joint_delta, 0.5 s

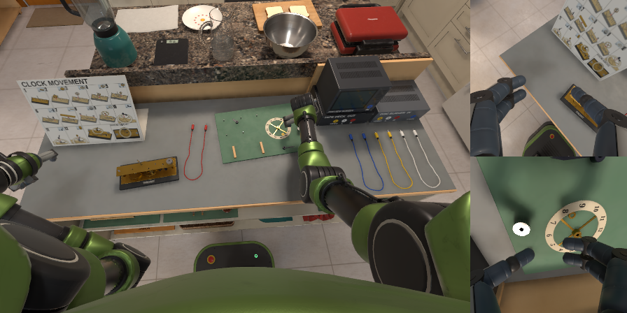R joints 7 25 57 -31 -61 -90, 681 -319 55, 27 17 -95, -18 98 13, 36, tips 0 -27 129, 12 26 130, -12 26 130. L joints 59 3 132 49 -106 91, 388 535 336, 39 38 -84, 70 -71 0, 67, tips 0 43 145, 12 -41 147, -12 -41 147. Torso joints 738. Base. Camera 96 -4 923, 44 -3 -90, -7 -100 0

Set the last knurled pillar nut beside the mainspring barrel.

R512534431472587224501t500500500i500500500m500500500 L500500500500500500499t500500500i500500500m500500500 B500500500
